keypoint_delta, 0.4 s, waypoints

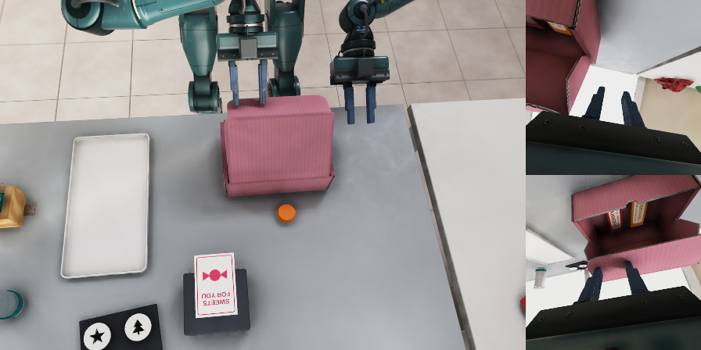R 7 667 441, 7 68 -73, 100 0 9, 40. L 239 711 429, 7 42 -91, 100 0 8, 30. Base. Camera 1635, 5 92 39, 100 -5 0

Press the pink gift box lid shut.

R500501500500499499500500499 L507456434496562541496562541 B500500500
